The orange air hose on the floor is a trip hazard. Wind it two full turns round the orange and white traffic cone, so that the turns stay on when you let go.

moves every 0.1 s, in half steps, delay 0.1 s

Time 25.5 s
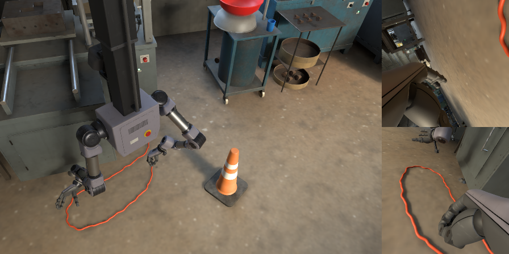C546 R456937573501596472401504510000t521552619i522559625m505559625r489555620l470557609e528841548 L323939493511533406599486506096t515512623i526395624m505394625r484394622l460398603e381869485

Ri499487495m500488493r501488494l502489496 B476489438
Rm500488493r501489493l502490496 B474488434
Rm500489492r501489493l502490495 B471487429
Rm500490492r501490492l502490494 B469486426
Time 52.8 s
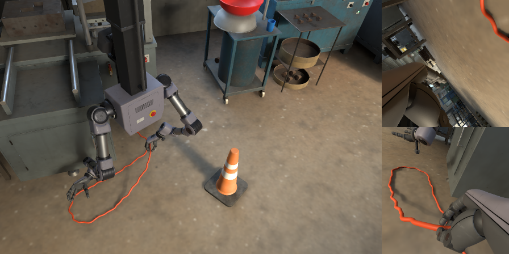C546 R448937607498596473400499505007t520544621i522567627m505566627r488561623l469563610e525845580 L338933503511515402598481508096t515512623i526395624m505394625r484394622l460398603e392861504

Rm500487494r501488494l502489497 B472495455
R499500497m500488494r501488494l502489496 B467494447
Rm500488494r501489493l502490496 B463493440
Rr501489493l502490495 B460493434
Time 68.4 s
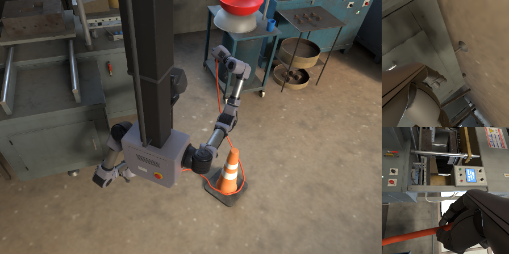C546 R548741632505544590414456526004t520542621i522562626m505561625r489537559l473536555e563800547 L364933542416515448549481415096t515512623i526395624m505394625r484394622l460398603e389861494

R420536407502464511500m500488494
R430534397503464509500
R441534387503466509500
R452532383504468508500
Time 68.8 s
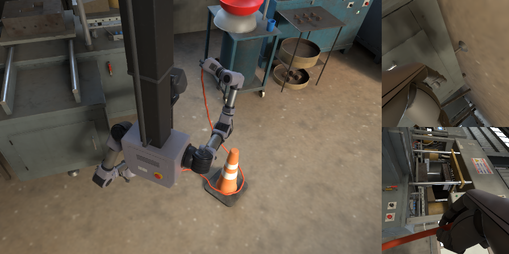C546 R530748610478540589414449502004t520542621i522562626m505561625r489537559l473536555e560815544 L364933542416515448549481415096t515512623i526395624m505394625r484394622l460398603e389861494

R466528380505468503500
R476528372503468499500i500497499
R487530373501470496500
R497532372500470493500
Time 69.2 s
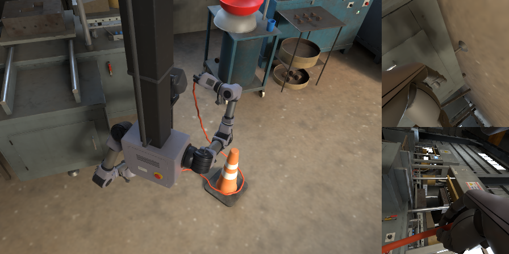C546 R522755583459537583417448482004t520542621i522562626m505561625r489537559l473536555e565825537 L364933542416515448549481415096t515512623i526395624m505394625r484394622l460398603e389861494

R506536374495472489500
R517542376489474488500m500488494
R530548385481476485500
R541554393472478484500
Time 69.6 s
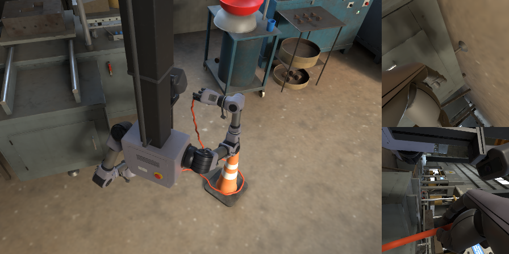C546 R523764555447545572418453468004t520542621i522562626m505561625r489537559l473536555e580828522 L364933542416515448549481415096t515512623i526395624m505394625r484394622l460398603e389861494

R556556407461482486500
R571560417452486489500
R583560438444492493500
R594560455440500496500
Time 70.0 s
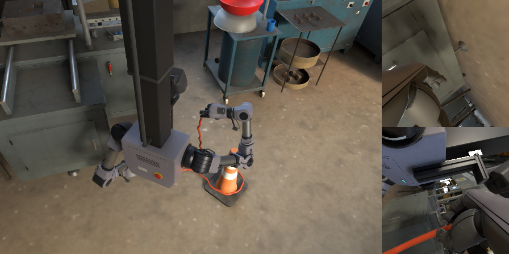C546 R536777535445568548417452472004t520542621i522562626m505561625r489537559l473536555e595829498 L364933542416515448549481415096t515512623i526395624m505394625r484394622l460398603e389861494

R605562467440506500500
R609560478444512501500
R613562487449518497500
R615564494457522492500
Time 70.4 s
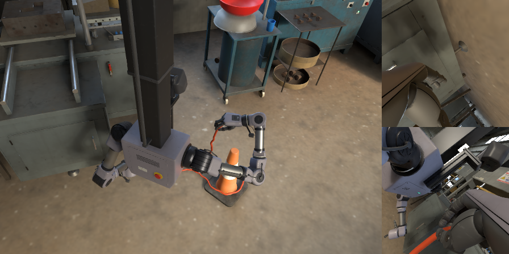C546 R558791528446582519416445499004t520542621i522562626m505561625r489537559l473536555e603825471 L364933542416515448549481415096t515512623i526395624m505394625r484394622l460398603e389861494

R616568499467526485500
R615568505479528478500
R615566508487526472500
R610560509494524467500
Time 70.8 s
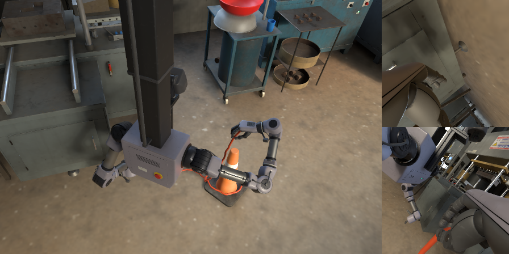C546 R583807527458590509414457526004t520542621i522562626m505561625r489537559l473536555e606817458 L364933542416515448549481415096t515512623i526395624m505394625r484394622l460398603e389861494

R568534507497514476500
R528510502
R506500502501502496500
hold
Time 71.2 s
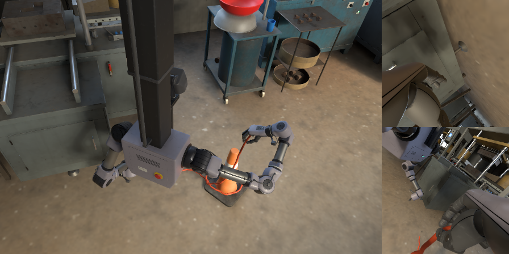C546 R596813528470595510411468534004t520542621i522562626m505561625r489537559l473536555e606815457 L364933542416515448549481415096t515512623i526395624m505394625r484394622l460398603e389861494

hold
hold
hold
hold
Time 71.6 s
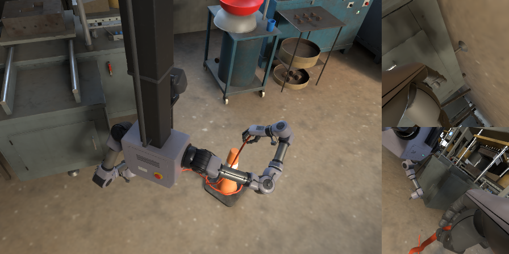C546 R596813528471595510411469535004t520542621i522562626m505561625r489537559l473536555e606814457 L364933542416515448549481415096t515512623i526395624m505394625r484394622l460398603e389861494

hold
hold
hold
hold
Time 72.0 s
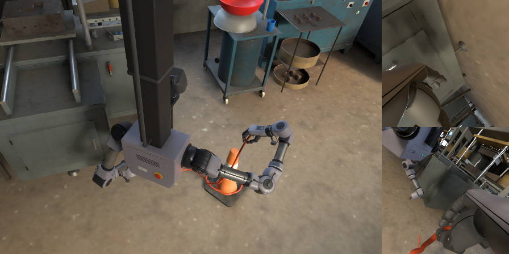C546 R596813528471595510411469535004t520542621i522562626m505561625r489537559l473536555e606814457 L364933542416515448549481415096t515512623i526395624m505394625r484394622l460398603e389861494

hold
R548524508502508482500
R598548513506514463500
R619554510507512454500
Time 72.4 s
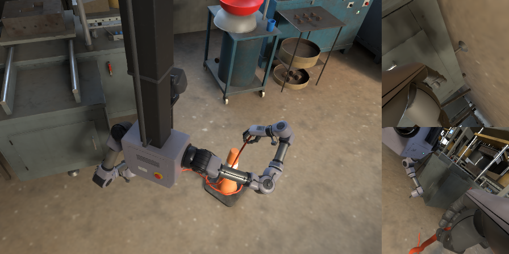C546 R603817530479597512410476538004t520542621i522562626m505561625r489537559l473536555e607813457 L364933542416515448549481415096t515512623i526395624m505394625r484394622l460398603e389861494

R618550505508504450500
R611546503509494448500
R607542503507486447500
R596538505508478450500
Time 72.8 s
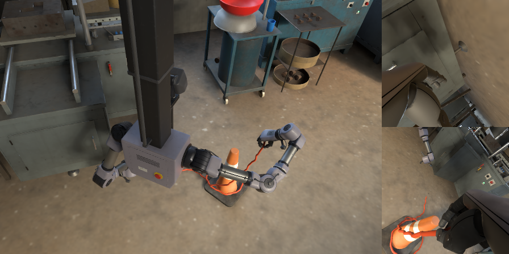C546 R629828531515597518407507537004t520542621i522562626m505561625r489537559l473536555e608811458 L364933542416515448549481415096t515512623i526395624m505394625r484394622l460398603e389861494

R589534507508470450500
R577532511505462453500
R565530515505456457500
R550526522505452460500
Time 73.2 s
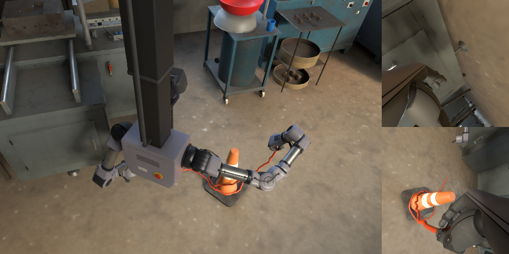C546 R648835533541586530409538516004t520542621i522562626m505561625r489537559l473536555e608813463 L364933542416515448549481415096t515512623i526395624m505394625r484394622l460398603e389861494

R540526530504450462500
R531524533503448463500
R525524538502444465500
R520526542502444468500
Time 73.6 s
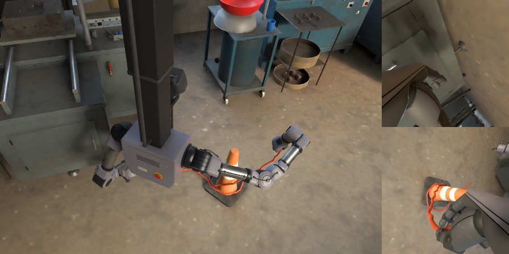C546 R657840540547573550423561484005t520542621i522562626m505561625r489537559l473536555e607816468 L364933542416515448549481415096t515512623i526395624m505394625r484394622l460398603e389861494

R513526548501444470500
R506526552500444471500
R501528556500442471500
R496530563502442472500
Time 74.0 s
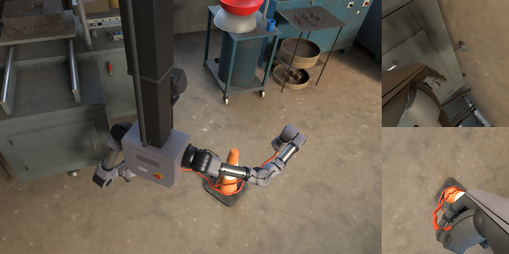C546 R658846552536563569451576456004t521542621i522562626m505561625r489537559l473536555e605821475 L364933542416515448549481415096t515512623i526395624m505394625r484394622l460398603e389861494

R493534568501444474500
R487540576499444473500
R480544583499444473500
R469550588498446474500m500488494
